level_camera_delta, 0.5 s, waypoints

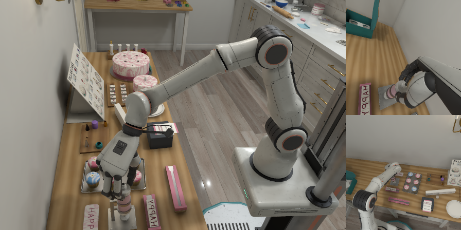R -101 751 571, 1 100 -1, -50 0 -87, 38, tips 21 35 176, 34 94 178, 9 96 178, -14 58 84, -30 58 76. Base. Camera 1734, 5 60 80, 100 -8 0

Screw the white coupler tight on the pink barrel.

R498500499500560502485t501519496i499491498m500489497r499503496l500502496
